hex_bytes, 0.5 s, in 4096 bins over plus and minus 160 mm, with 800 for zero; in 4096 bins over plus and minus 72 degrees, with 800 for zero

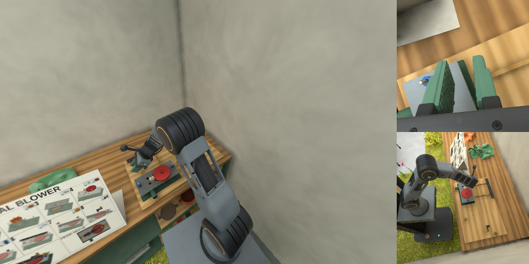R -327 595 380, -64 73 -26, -38 0 93, 25. Base. Camera 737, 0 67 74, 100 0 0

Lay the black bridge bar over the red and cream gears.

6BFD6782D89D7F77568DF800800800
